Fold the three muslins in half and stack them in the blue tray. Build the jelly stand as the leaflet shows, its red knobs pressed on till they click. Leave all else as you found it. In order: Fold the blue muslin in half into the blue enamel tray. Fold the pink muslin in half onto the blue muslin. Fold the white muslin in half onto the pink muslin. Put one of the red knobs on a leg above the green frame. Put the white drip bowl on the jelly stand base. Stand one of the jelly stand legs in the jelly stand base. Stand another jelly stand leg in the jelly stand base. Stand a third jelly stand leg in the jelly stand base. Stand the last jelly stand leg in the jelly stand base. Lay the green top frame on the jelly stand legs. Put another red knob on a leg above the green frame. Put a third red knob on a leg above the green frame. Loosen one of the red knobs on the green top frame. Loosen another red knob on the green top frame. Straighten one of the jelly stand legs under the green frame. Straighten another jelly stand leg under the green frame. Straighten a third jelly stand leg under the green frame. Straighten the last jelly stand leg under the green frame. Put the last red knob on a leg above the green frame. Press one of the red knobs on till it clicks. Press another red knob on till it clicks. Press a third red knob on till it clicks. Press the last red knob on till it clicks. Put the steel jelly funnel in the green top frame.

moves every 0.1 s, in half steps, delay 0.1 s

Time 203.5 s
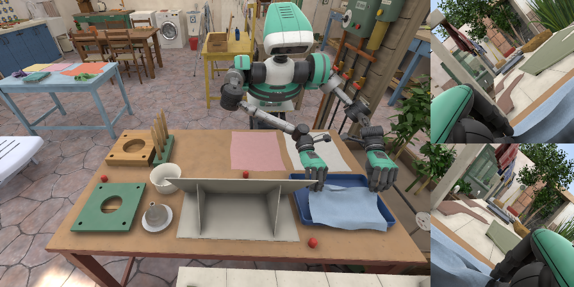C539 R591652372503584445506445417000t515535626i522549625m504550627r488547622l473549610e515607462 L637652370489584447519555582000t514463625i520450626m504451626r487453622l473451610e686646490

R501532536e493506503 L499532537
R501534536e498490501 L501534536
R500534534e504478499 L500534534
R501532532e507480497 L500534532
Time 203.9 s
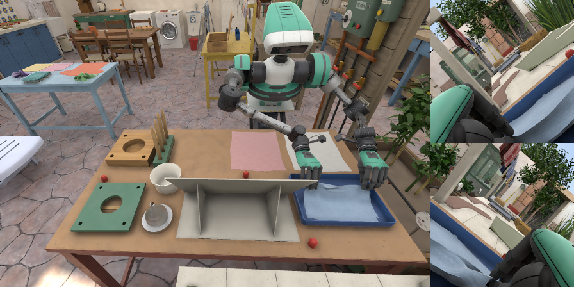C539 R591659379503583445506445417000t515535626i522549625m504550627r488547622l473549610e514606462 L637659377489584447519555581000t514463625i520450626m504451626r487453622l473451610e689648497

R500526528e508480499 L499526526
R500518522e508484499 L500518522
R500512517e506488500 L500514517
R502508510503500501500
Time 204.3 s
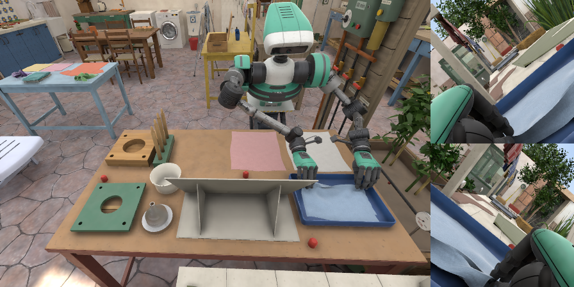C539 R591664384503583445506445417000t515535626i522549625m504550627r488547622l473549610e516603462 L637664382489584446519555581000t514463625i520450626m504451626r487453622l473451610e690650501

hold
hold
hold
hold
hold
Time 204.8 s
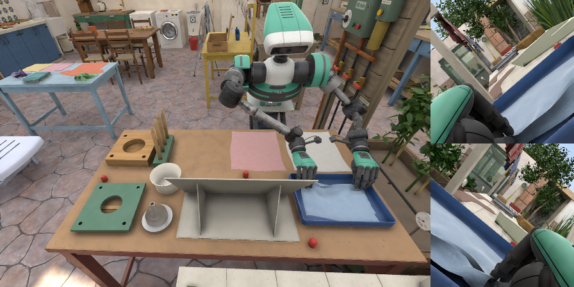C539 R591665385503584446506446416000t515535626i522549625m504550627r488547622l473549610e516602462 L637665383489584447519555582000t514463625i520450626m504451626r487453622l473451610e690650501

R498494501 L501494502
R498490501 L501488502
R501484502 L500480504
R501482502 L500476506
R500482504 L499476509
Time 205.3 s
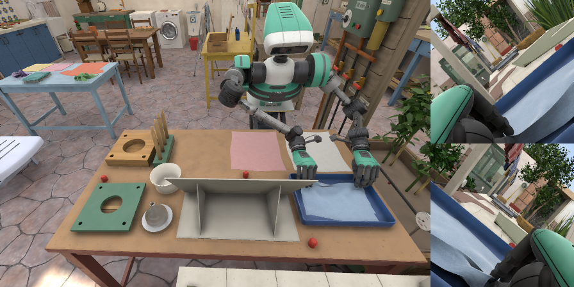C539 R591663385503584446506446416000t515535626i522549625m504550627r488547622l473549610e515601462 L638663383489584447519554582000t514463625i520450626m504451626r487453622l473451610e691649501

R500484506 L499480509
R502486510 L499484513
R500488511 L500486517
R498490511 L501490519
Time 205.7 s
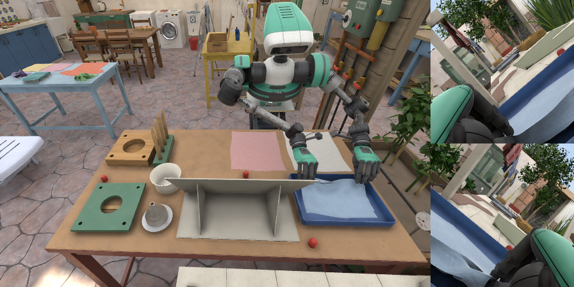C539 R591660387503584446506446416000t515535626i522549625m504550627r488547622l473549610e514599462 L637658385489584447519555582000t514463625i520450626m504451626r487453622l473451610e693648502

R500494511 L499492515
L499496509
hold
hold
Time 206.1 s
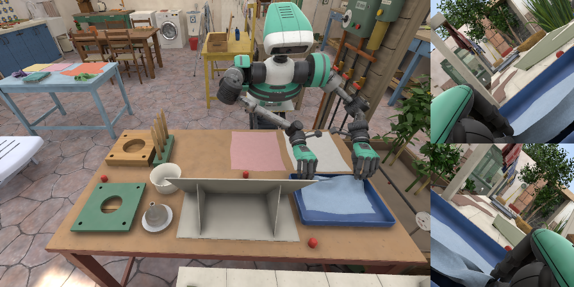C539 R591659388503584446506446416000t515535626i522549625m504550627r488547622l473549610e514599463 L637657388489584447519555582000t514463625i520450626m504451626r487453622l473451610e694647503

hold
L500502500502500499500
R500502500504500500500 L500506500504500500500
R500508500506500500500 L499510498508500499500
R499510498508500499500 L500512496510500498500
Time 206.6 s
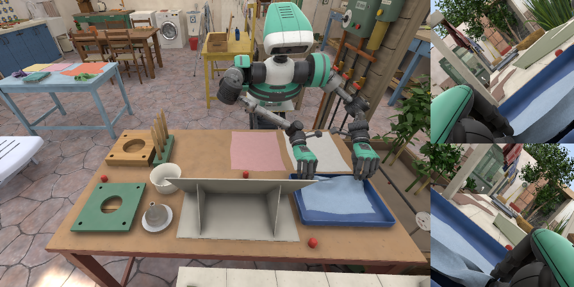C539 R591659388503585447506447415000t515535626i522549625m504550627r488547622l473549610e514599463 L638658388489585448519553583000t514463625i520450626m504451626r487453622l473451610e694647503

R499512498509500501500 L500514496509500496500
R501510497509500501500 L500514496507500497500
R501510497511500500500 L499514496510500498500e499492487
R499508498511500500500 L500512496510500498500
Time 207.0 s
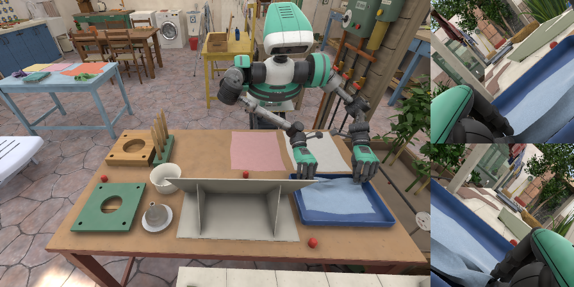C539 R591662388503589454506454412000t515535626i522549625m504550627r488547622l473549610e514599462 L637662387490589455520546586000t514463625i520450626m504451626r487453622l473451610e693646500

R499506498509500501500 L500510496508500499500
R500506500 L499508498506500498500
R500504500503500501500
L500500500
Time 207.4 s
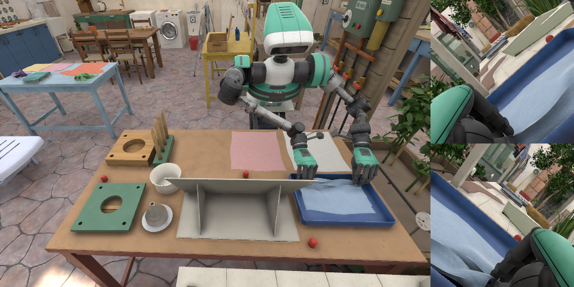C539 R591664388502591458506458410000t515535626i522549625m504550627r488547622l473549610e515599462 L638663386492591459521542588000t514463625i520450626m504451626r487453622l473451610e692645499

R500498500
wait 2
Rt502520493i499492497m500494497r500502500l499501500 Lt502482493i500510496m500505497r500498500l499499500
Rt501510496i499502500m500502498r499508500l498508501 Lt501492497i500501499m500497499r500492500l500496500
Rt500498498i499511500m500513499r499517502l499513500 Lt501503499i500490500m500487500r500487500l498486501
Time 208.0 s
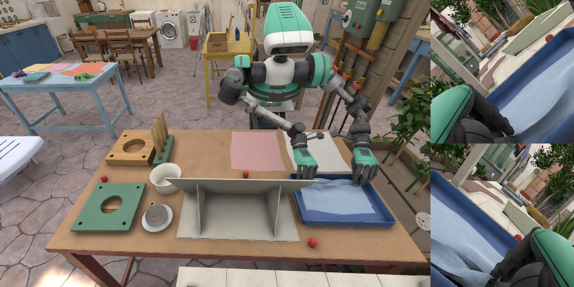C539 R591664388502591458506458410000t515535625i522550625m503550626r487549622l472552610e515599462 L638663386492591459521542588000t514463625i521450626m504450626r487451622l472450610e692645498

Rt500494499i499510499m500515500r500512500l500516500 Lt501508500i500486500m500485500r500485500l500486500
Rt500492500i500515499m500512500r501509499l501509499 Lt501510500i500487500m500488500r500490500
Ri500509500m500505499r501504499l501505499 Lt500506500i500493500m500495500r500494500l501494499
Rt500498500m500501499r500503500 Li500498500
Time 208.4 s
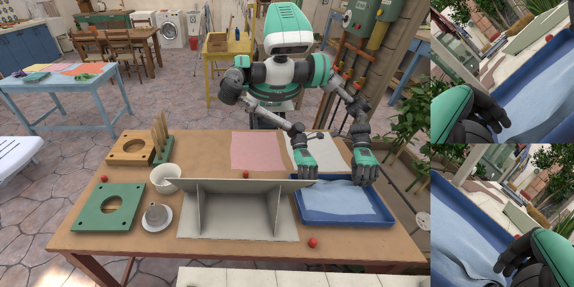C539 R591664388502591458506458410019t515530624i521563625m504565626r488563622l472565609e515599462 L638663386492591459521542588019t515470624i521436625m504436625r487437622l472436610e692645498

Rm500499500
Ri500499500 Ll500499500
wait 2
R501492502t500501500 L500492500
R500482506 L500484500
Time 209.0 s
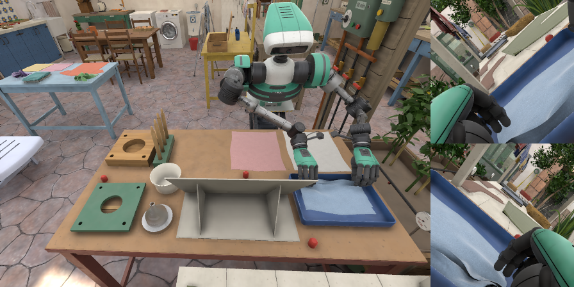C539 R591663388502591458506458410020t515529624i521564625m504564625r487565622l472567609e515599462 L638663386492591459521542588021t515471624i521435625m504435626r487435622l472433609e692645498

R499470509 L499472503
R499464513502500499500 L500466506502500499500
R500454517506500500500 L499456515506500500500
R501450519509500501500 L500450522508500499500
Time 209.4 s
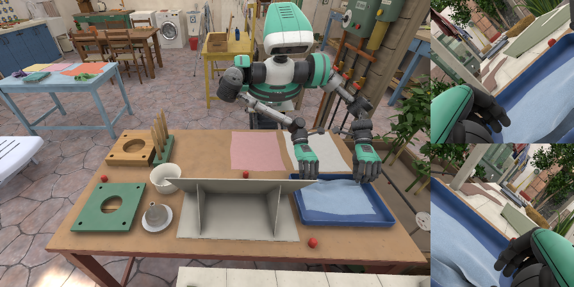C539 R591658390502591458506458409020t515530624i521564625m504564625r487565622l472567609e514596463 L637658387492591460521541589021t515471624i521435625m504435626r487435622l472433609e693644498

R502446521511500500500 L500446523512500498500
R500448523513500501500 L500448523514500497500
R500448523515500501500 L499448524516500496500
R500450523518500502500 L499452524516500496500
